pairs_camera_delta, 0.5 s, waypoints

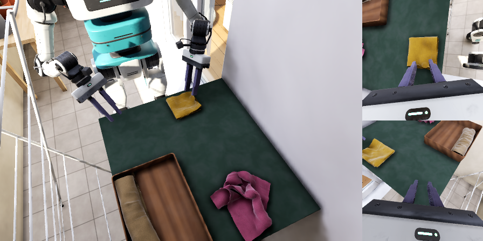R -271 -22 899, 55 73 41, -61 68 -40, 33. L 43 -135 980, -12 86 49, -58 -47 67, 42. Base. Camera 784, -3 -57 -82

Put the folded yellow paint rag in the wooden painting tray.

R: position x=+0 y=+0 z=+0 | L: position x=+12 y=+16 z=-19 rotation rx=-2.3 ry=-25.6 rz=-19.5 grip=+3 | base forward=+0 left=+0 turn_left=+0.0
